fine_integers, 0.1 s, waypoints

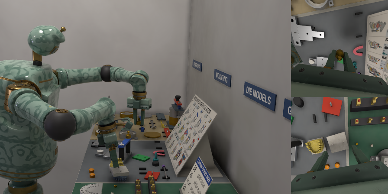R 418 -220 932, 20 3 -98, 15 -99 0, 73. L 529 119 993, 1 1 -100, 92 -39 0, 24. Base. Camera 441 -1476 1426, 7 98 -19, 100 -7 3
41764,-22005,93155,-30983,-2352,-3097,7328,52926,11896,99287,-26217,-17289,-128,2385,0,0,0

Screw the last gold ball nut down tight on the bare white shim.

41681,-21980,93202,-30979,-2351,-3103,7328,49322,3120,101287,-24211,-19982,-2,1320,23,-3,0
